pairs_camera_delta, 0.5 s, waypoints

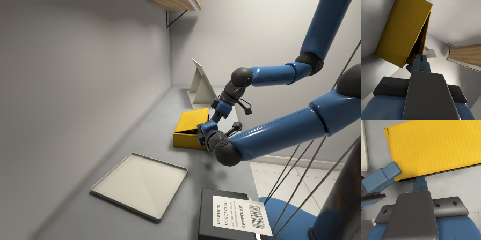R 129 24 728, -41 78 48, 21 -43 88, 0. L 83 29 684, -21 -26 94, -29 -90 -32, 4. Base. Camera 423, 0 -90 -44

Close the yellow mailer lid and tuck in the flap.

R: position x=+7 y=-9 z=-4 rotation rx=+0.0 ry=-0.2 rz=+0.3 grip=+1 | L: position x=+2 y=+3 z=+0 rotation rx=-0.4 ry=+0.8 rz=-0.3 grip=-4 | base forward=+0 left=+0 turn_left=+0.0
